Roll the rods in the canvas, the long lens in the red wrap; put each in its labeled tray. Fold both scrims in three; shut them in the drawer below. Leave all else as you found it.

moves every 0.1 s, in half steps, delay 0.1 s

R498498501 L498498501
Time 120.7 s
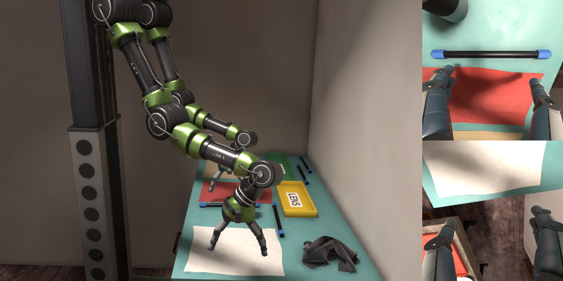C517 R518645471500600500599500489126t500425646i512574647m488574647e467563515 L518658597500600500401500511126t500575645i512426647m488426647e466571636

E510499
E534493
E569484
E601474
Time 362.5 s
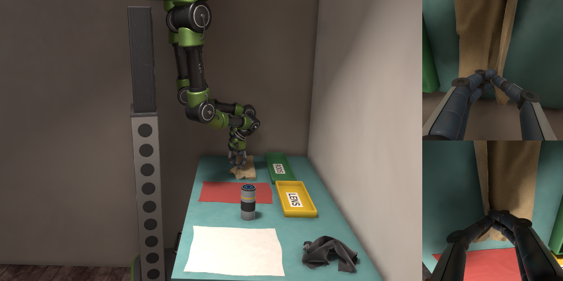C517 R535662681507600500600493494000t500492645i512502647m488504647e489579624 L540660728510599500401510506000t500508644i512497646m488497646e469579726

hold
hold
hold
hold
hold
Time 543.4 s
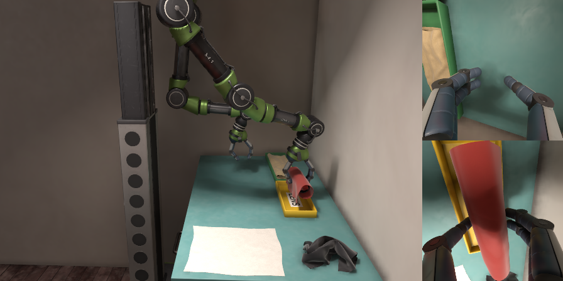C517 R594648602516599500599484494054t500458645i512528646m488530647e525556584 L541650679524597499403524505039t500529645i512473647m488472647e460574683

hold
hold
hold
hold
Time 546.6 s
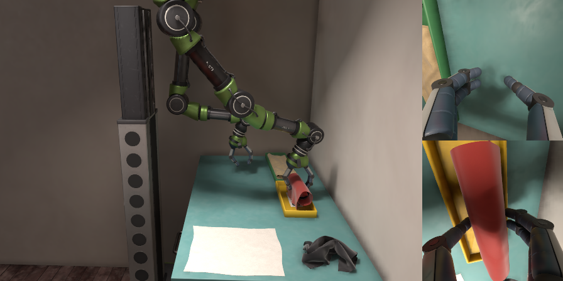C517 R594656602516599500599484494054t500458645i512527646m488529647e525563584 L541657679524597499403524505039t500529645i512473647m488472647e460581683

hold
L498500498
hold
hold
hold
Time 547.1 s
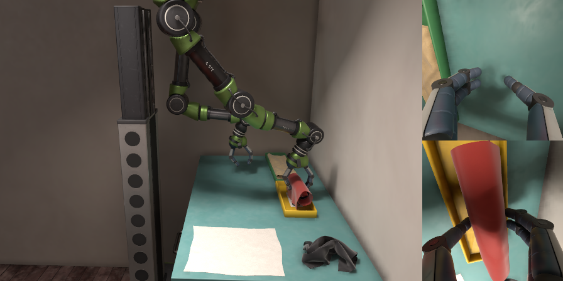C517 R594656602516599500599484494054t500458645i512527646m488529647e525563584 L541658678524597499403524505039t500529645i512473647m488472647e460581683

hold
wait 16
R496496501
R494498501498500500500
R492500500
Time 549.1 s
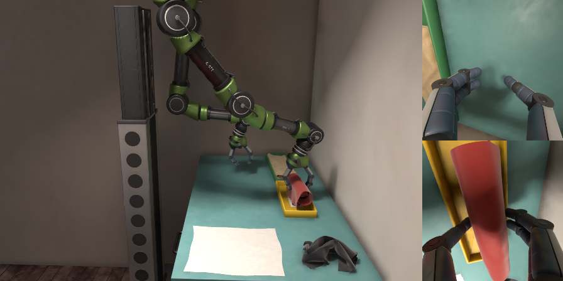C517 R594656602516599500599484494054t500458645i512527646m488529647e525563584 L541658678524597499403524505039t500529645i512473647m488472647e460581683

R490502500498500502500
R488504500
R488504500
R488506500
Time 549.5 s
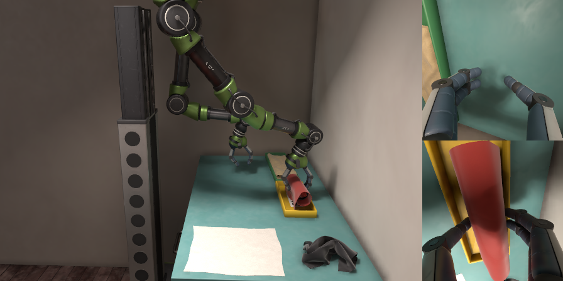C517 R593657602515599499599485494054t500458645i512527646m488529647e525563584 L541658678524597499403524505039t500529645i512473647m488472647e460581683

R488506500
R488506500
R490506500
R492506500
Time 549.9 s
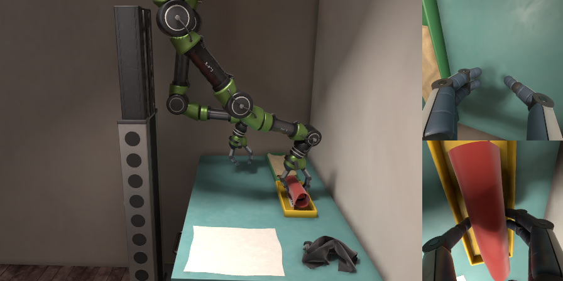C517 R591659602515599499599485494054t500458645i512527646m488529647e524564584 L541658678524597499403524505039t500529645i512473647m488472647e460581683

R492508500
R494508499
R494508501
R496506501
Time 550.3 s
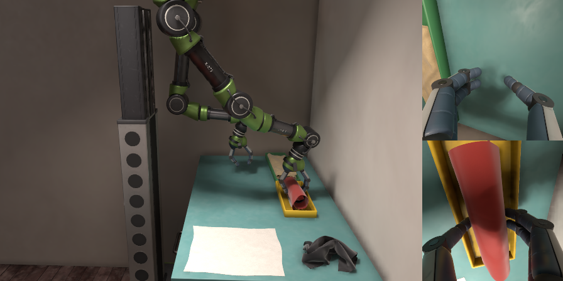C517 R590661602515599499599485494054t500458645i512527646m488529647e524564584 L541658678524597499403524505039t500529645i512473647m488472647e460581683

R496506501
R496506499
R496506499
R498504498
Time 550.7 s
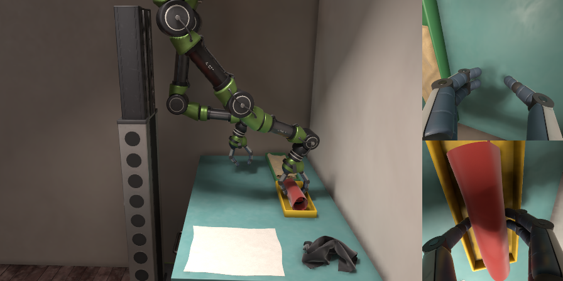C517 R590662602515599499599485494054t500458645i512527646m488529647e525563585 L541658678524597499403524505039t500529645i512473647m488472647e460581683

hold
hold
hold
R498500500
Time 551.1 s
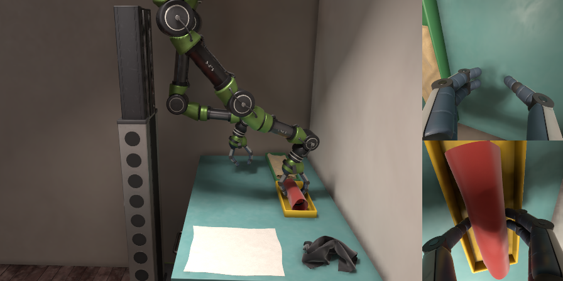C517 R590663602515599499599485494054t500458645i512528646m488530647e526562585 L541657678524597499403524505039t500529645i512473647m488472647e460581683

R498496500
hold
hold
hold
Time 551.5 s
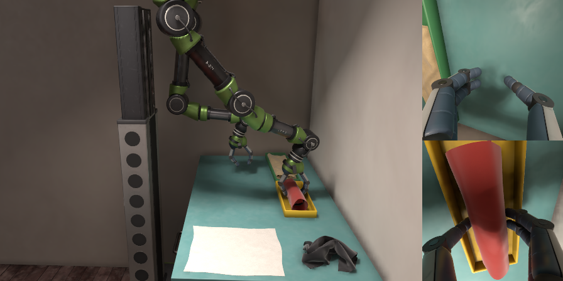C517 R590663602515599499599485494054t500458645i512528646m488530647e526562585 L541658678524597499403524505039t500529645i512473647m488472647e460581683

hold
hold
R498496498
hold
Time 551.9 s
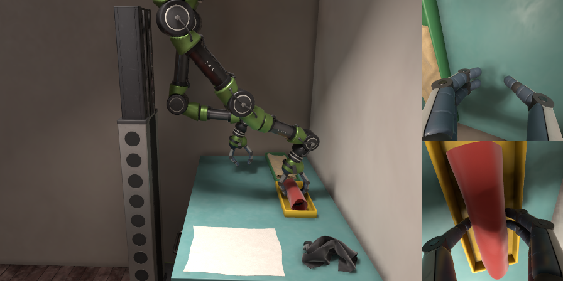C517 R590663602515599499599485494054t500458645i512528646m488529647e526562585 L541657678524597499403524505039t500529645i512473647m488472647e460581683

hold
hold
hold
hold
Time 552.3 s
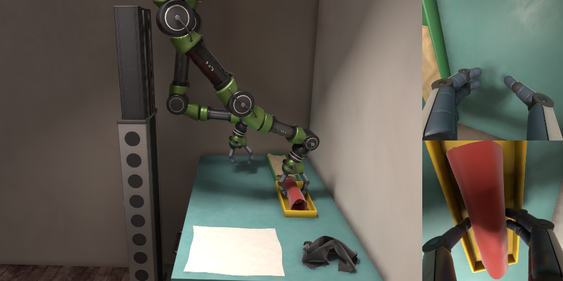C517 R590663602515599499599485494054t500458645i512528646m488529647e526562585 L541658678524597499403524505039t500529645i512473647m488472647e460581683

hold
hold
hold
hold
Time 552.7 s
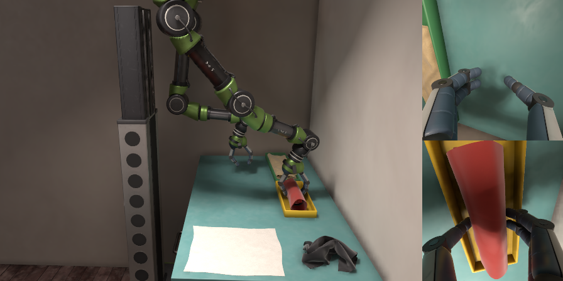C517 R590663602515599499599485494054t500458645i512528646m488529647e526562585 L541658678524597499403524505039t500529645i512473647m488472647e460581683

hold
hold
R498498500
R498500500t500522496i500487496m500486496
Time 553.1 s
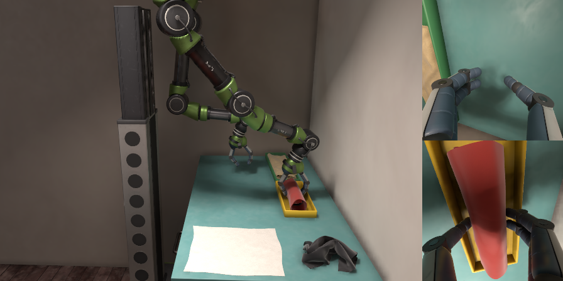C517 R590663602515599499599485494054t500458645i512528646m488529647e526562585 L541658678524597499403524505039t500529645i512473647m488472647e460581683

Rt500510499i500501499m500500499
R498500498t500500501i500512500m500512500
Rt500498501i500514500m500513500
Rt500496501i500513500m500513500
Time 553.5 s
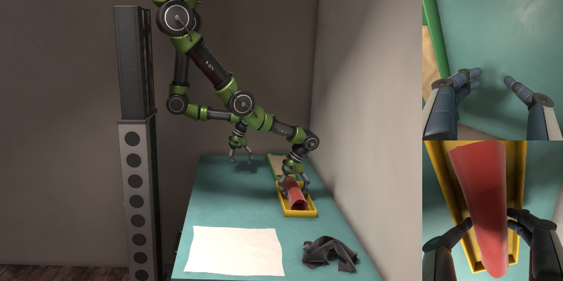C517 R590663602515599499599485494059t500459645i512535646m488535646e526562585 L541657678524597499403524505039t500529645i512473647m488472647e460581683

Ri500506500m500506500
hold
Rm500499500
hold
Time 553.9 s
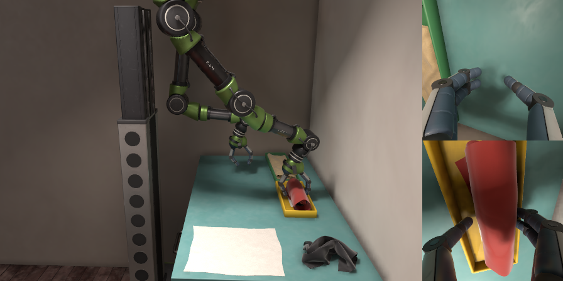C517 R590663602515599499599485494071t500456646i512544646m488544646e526562585 L541658678524597499403524505039t500529645i512473647m488472647e460581683

hold
R500498500t500491500i500508500m500508500
R502498500t500489500i500510500m500511500
R504496499i500509500
R508492498500502500500m500505500
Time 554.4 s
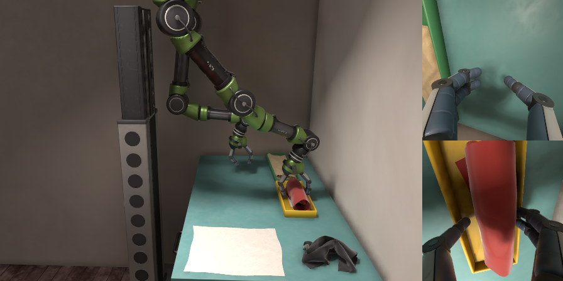C517 R591663602515599499599485494086t500448646i512551647m488551647e527561585 L541658678524597499403524505039t500529645i512473647m488472647e460581683

R508490498
R508488498
R504486499
R504482499
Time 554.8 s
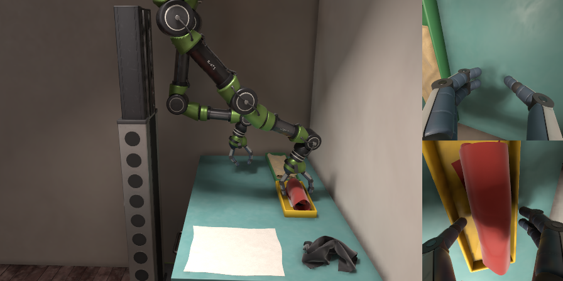C517 R592662602515599499599485494092t500445646i512553646m488554647e529560585 L541658678524597499403524505039t500529645i512473647m488472647e460581683

R502480500500500498500
R500476498
R498472498499500496500
R498468498499500494500
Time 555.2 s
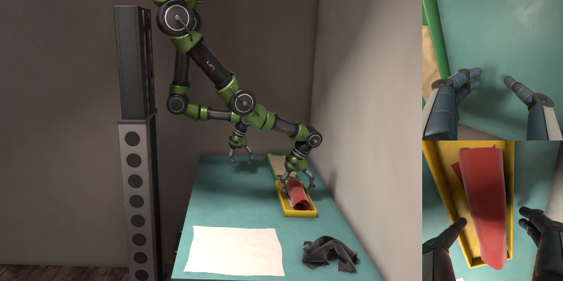C517 R593659602515599499599485494092t500445646i512553646m488554647e525563584 L541658678524597499403524505039t500529645i512473647m488472647e460581683

R493466497500500492500
R489464496500500490500
R482460491499500486500
R476458491499500486500
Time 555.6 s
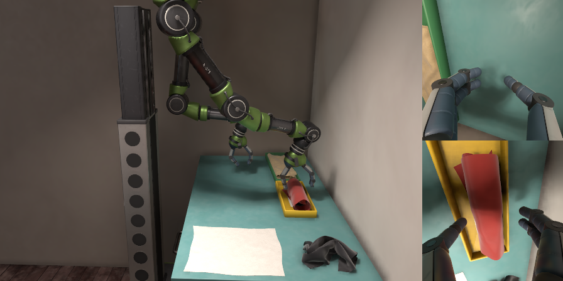C517 R592653602520598499598480494092t500445646i512554646m488554647e516569583 L541658678524597499403524505039t500529645i512473647m488472647e460581683

R475462489500500488500
R478470492500500492500
hold
R493492497500500498500
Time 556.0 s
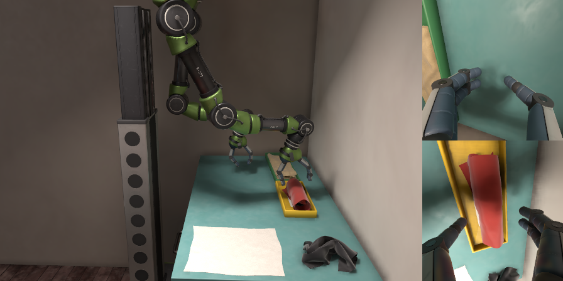C517 R589647600527596498596473494092t500445646i512554646m488554647e507574581 L541657678524597499403524505039t500529645i512473647m488472647e460581683

hold
hold
hold
hold
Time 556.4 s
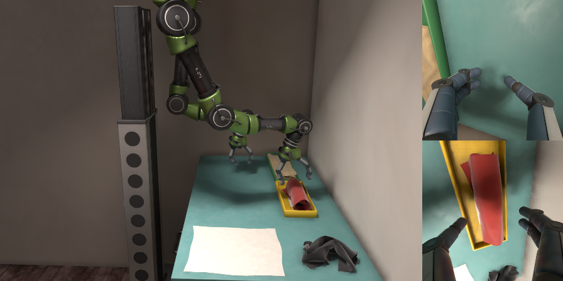C517 R589647600527596498596473494092t500445646i512554646m488554647e507574580 L541658678524597499403524505039t500529645i512473647m488472647e460581683

B500497500
B500489500
B500476500
B500463500
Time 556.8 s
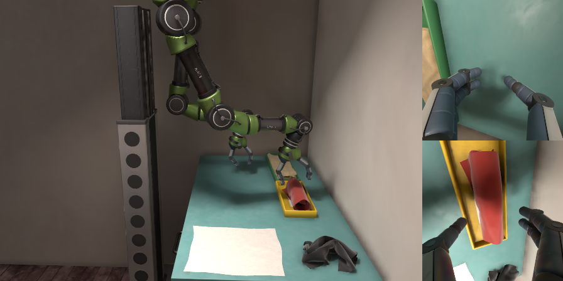C517 R588647597527596498596473494092t500445646i512554646m488554647e507574576 L541658675524597498403524505039t500529645i512473647m488472647e460581678

B500453499
B499445499
B499439499
B500436499
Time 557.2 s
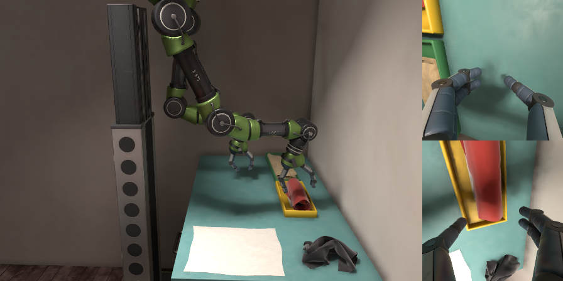C517 R587647572527596498596473493092t500445646i512554646m488554647e505574553 L539657651524597499403524506039t500529645i512473647m488472647e458581656

B500436499
B499439499
B499445500
B500453500
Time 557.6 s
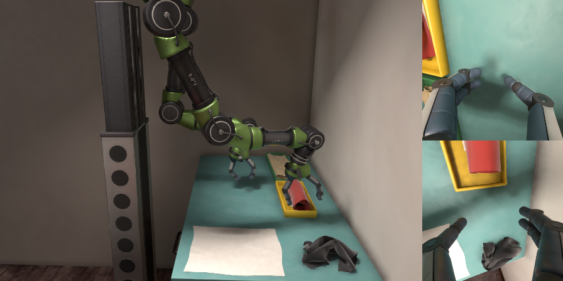C517 R585647546527596498596473493092t500445646i512554646m488554647e504574528 L538657625524597499403524506039t500529645i512473647m488472647e457581630

B500463499
B500474499
B500487500
hold
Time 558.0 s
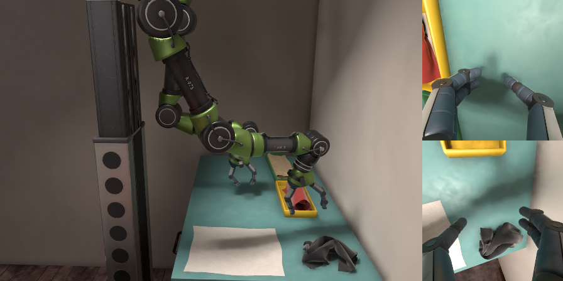C517 R584647534527596498596473493092t500445646i512554646m488554647e503574516 L537657613524597499403524506039t500529645i512473647m488472647e456581618

hold
hold
hold
hold
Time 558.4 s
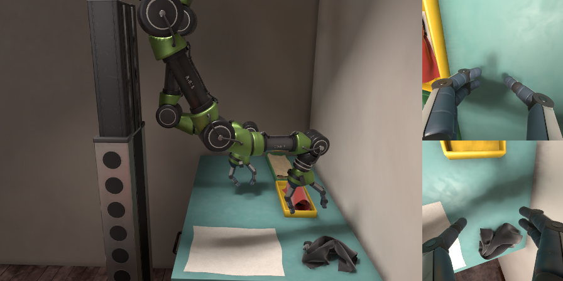C517 R584647536527596498596473493092t500445646i512554646m488554647e503574516 L537658615524597498403524506039t500529645i512473647m488472647e456581619

R501500485502500498500
R505504474501500494500
R512508459500500490500
R517512445499498486500
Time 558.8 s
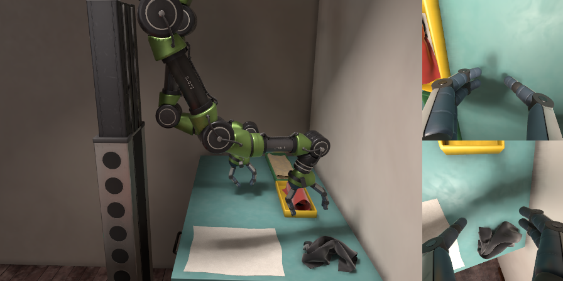C517 R585647532530596498595470493092t500445646i512554646m488554647e502574515 L537657614524597499403524506039t500529645i512473647m488472647e456581618

R518516439498498482500
R516520441498498482500
R512522449499500486500
R509524453498500490500
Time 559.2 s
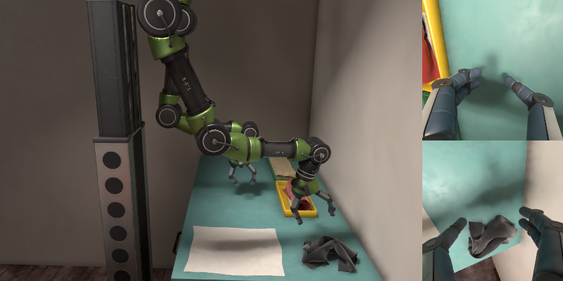C517 R589650522538592498592462494092t500445646i512554646m488554647e499576512 L537657614524597498403524506039t500529645i512473647m488472647e456581618

R504528460499500494500
R505532464
R504532469
R503532475
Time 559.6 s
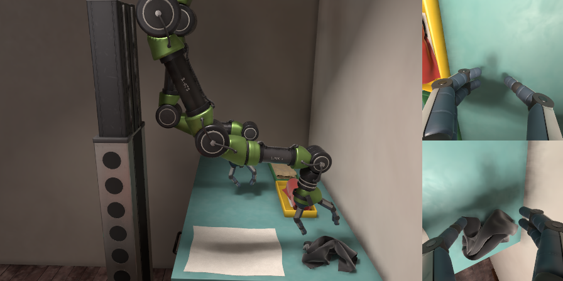C517 R590656516541591498591459494092t500445646i512554646m488554647e500575510 L537657614524597498403524506039t500529645i512473647m488472647e456581618

R500530482
R498526488
R499520494
R499518496
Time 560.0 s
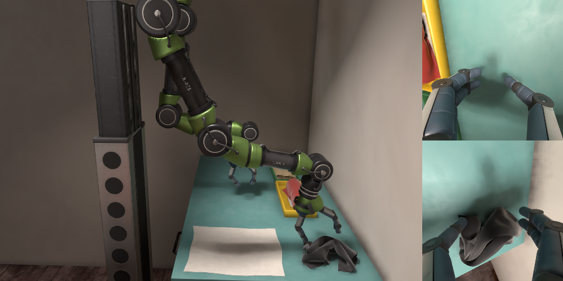C517 R590661513541591498591459495092t500445646i512554646m488554647e502575509 L537657614524597498403524506039t500529645i512473647m488472647e456581618

R498516498
R498514498
R498510500
hold
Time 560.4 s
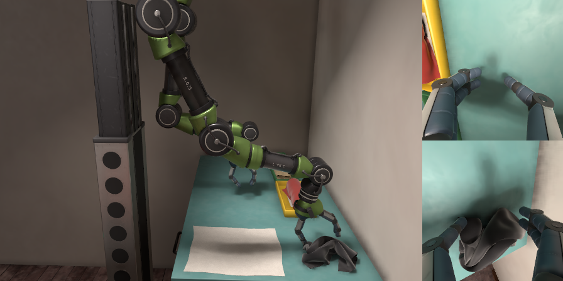C517 R590663513541591498591459494092t500445646i512554646m488554647e503574509 L537657614524597498403524506039t500529645i512473647m488472647e456581618

R498502500
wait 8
R498500500
hold
hold
Rt500499499
hold
hold
hold
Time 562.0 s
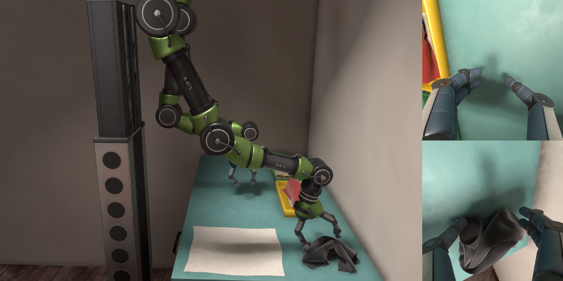C517 R590664513540591498591459495092t500445645i512554646m488554647e503574509 L537657614524597498403524506039t500529645i512473647m488472647e456581618

R498498502t500499500
R498498511
R498500519t500499501
R497500525
R497500527
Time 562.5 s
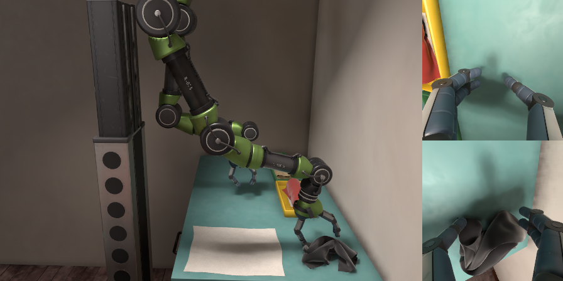C517 R590664516540591498591459494092t500445645i512554646m488554647e503574510 L537657614524597498403524506039t500529645i512473647m488472647e456581618

R497502527
R497502527
R498502529
R498500529
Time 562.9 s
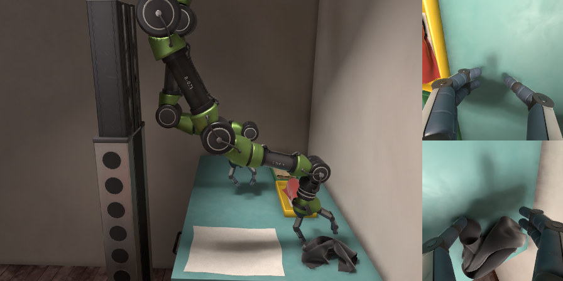C517 R590664520540592497591460495091t500445646i512554646m488554647e504574512 L537657614524597498403524506039t500529645i512473647m488472647e456581618

R498500529
R498502529t500498500
R498502529
R497502527
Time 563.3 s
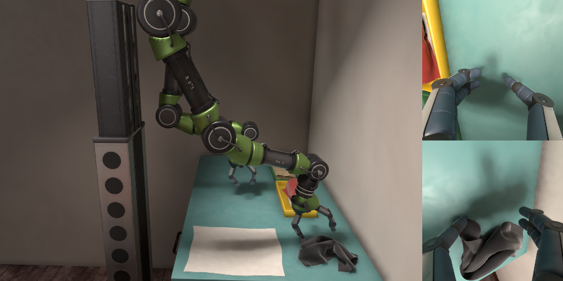C517 R590664525540592497591460495092t500445646i512554646m488554647e504573513 L537657614524597498403524506039t500529645i512473647m488472647e456581618

R495502527
R495502527
R496502529t500498499
R497502527
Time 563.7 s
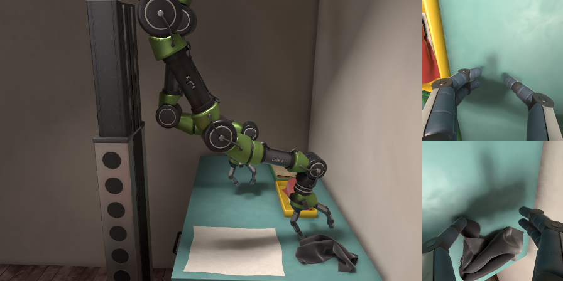C517 R590664530540592497591460495092t500445646i512554646m488554647e505573515 L537657614524597498403524506039t500529645i512473647m488472647e456581618

R498502519
hold
R498502502
Rt500499500
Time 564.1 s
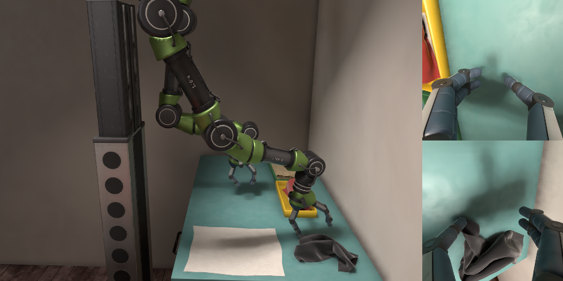C517 R590664532540592498591460495092t500445645i512554646m488554647e505573516 L537657614524597498403524506039t500529645i512473647m488472647e456581618

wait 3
R496494499500506500500t500510501i500491500m500492500
R491490496500512502500t500513501i500488500m500488500
R489490494501516504500t500513500i500488500m500488500
R489494494501516506500t500511500i500488500m500488500
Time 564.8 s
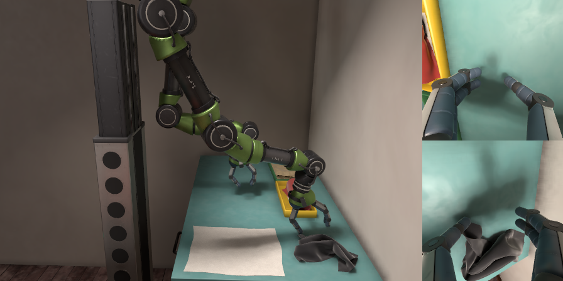C517 R589663532539592496591461490071t500456646i512543646m488544647e504573516 L537658614524597498403524506039t500529645i512473647m488472647e456581618

R489498494502516508500t500512500i500488500m500488500
R493498495504516507500t500512500i500488500m500488500
R493500495504516507500t500512500i500488500m500488500
R493502495502514508500t500512500i500488500m500488500
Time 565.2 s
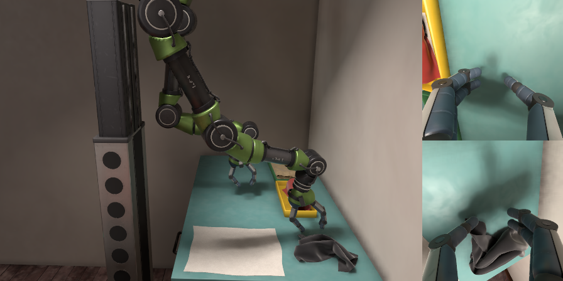C517 R588663531534594494592465481044t500470646i512530647m488531647e505573515 L537657614524597498403524506039t500529645i512473647m488472647e456581618

R493502495502514510500t500512500i500488500m500488500
R493502495502514510500t500503499i500498499m500497499
R491502498502516510500t500511497i500492498m500492498
R491502498502516508500t500502500i500499500m500498500
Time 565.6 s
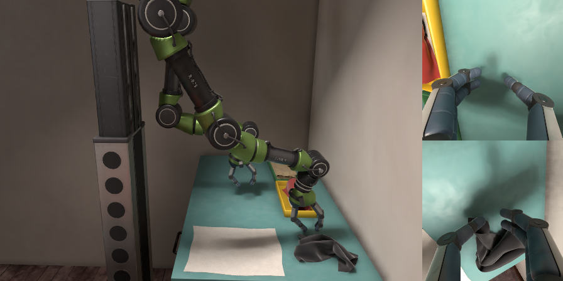C517 R586664530528596492592470473024t500480645i512521646m488521646e508571515 L537657614524597498403524506039t500529645i512473647m488472647e456581618

R491502498502516508500t500510497i500492498m500492498
R493502497504514507500t500499501i500500501m500499501
R493502497504514509500t500503499i500498500m500497500
R492502500506514509500t500509497i500493498m500493498
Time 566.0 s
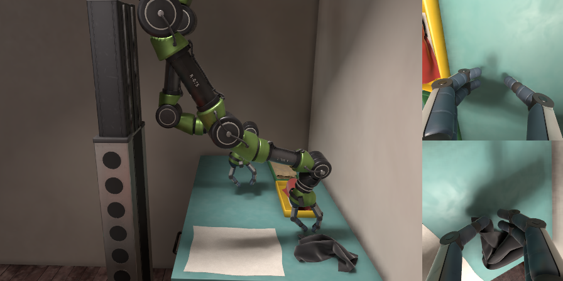C517 R585664530523597491590475464015t500485644i512517646m488517646e510570515 L537657614524597498403524506039t500529645i512473647m488472647e456581618

R492500500506514509500t500500501i500499500m500499500
R492500500506514509500t500495502i500502501m500502501
R492500500506514509500t500492503i500504502
R492502500506514511500
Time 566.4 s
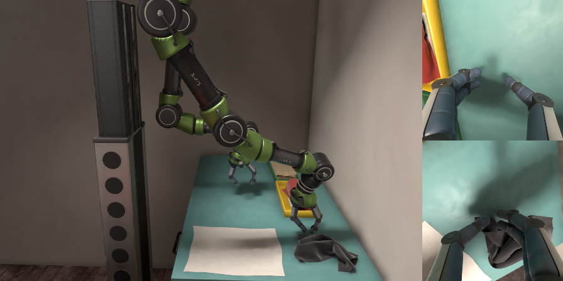C517 R584665530517598493588481456015t500484645i512516646m488516646e513569515 L537657614524597498403524506039t500529645i512473647m488472647e456581618

R492502500506514511500
R492502500504514509500
R492502500504514509500
R492502500506514509500
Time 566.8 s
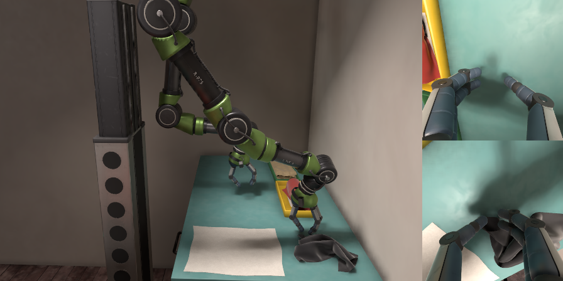C517 R583665530511599494585488449017t500482646i512517646m488516646e516567514 L537658614524597498403524506039t500529645i512473647m488472647e456581618

R492500500506514509500
R492500502506514509500
R490502502506514509500
R492502500506514509500
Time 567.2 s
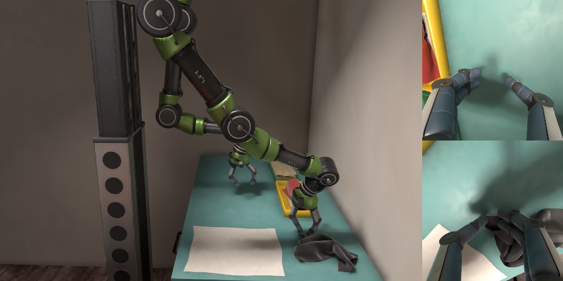C517 R582666530505600497581494441017t500482646i512517646m488516646e519565513 L537657614524597498403524506039t500529645i512473647m488472647e456581618

hold
R496498499503506504500
R496498501
hold
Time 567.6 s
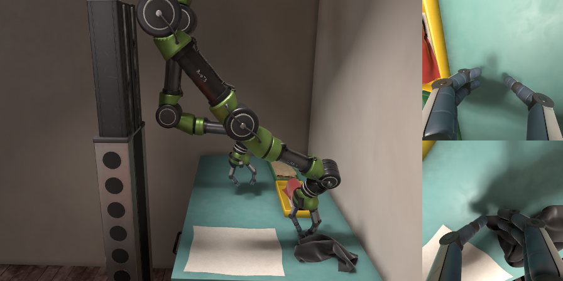C517 R581666530502600499578498438017t500482646i512517646m488516646e521564513 L537658614524597498403524506039t500529645i512473647m488472647e456581618

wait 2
R497500496500502500500
R497500495500506500500
R494500491500514500500
R492500489500520500500
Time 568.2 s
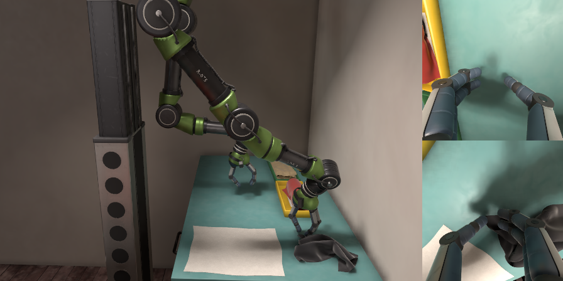C517 R581666530502600499577498436017t500482646i512517646m488516646e520564512 L537658614524597498403524506039t500529645i512473647m488472647e456581618

R491500488500522500500
R494500489500524500500
R494502491500522500500
R497504495500520500500
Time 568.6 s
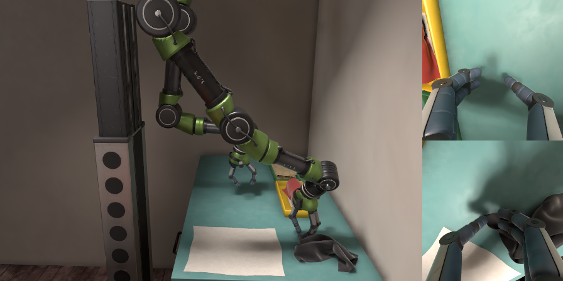C517 R580667528501600499568498427017t500482646i512517646m488516646e516567511 L537657614524597498403524506039t500529645i512473647m488472647e456581618

R498508498
R498510500
R498510500500502500500
R498508500
